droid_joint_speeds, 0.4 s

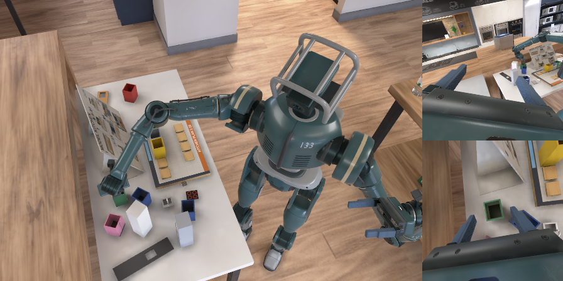R joints 96 52 -122 60 -95 89 133, 472 -550 152, -30 -40 -86, -82 57 1, 76. L joints 14 45 53 133 -61 83 -33, 305 288 507, 58 -82 -7, -76 -50 -43, 110. Torso joints 493. Base. Camera 884 131 1411, -52 -30 -80, -52 85 2

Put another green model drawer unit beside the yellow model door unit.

[-0.16, -0.05, 0.01, -0.11, 0.02, -0.14, -0.01, 0.31, 0.00, 0.00, 0.00, 0.00, 0.00, 0.00, 0.00, 0.00, 0.000, 0.000, 0.000, 0.000]
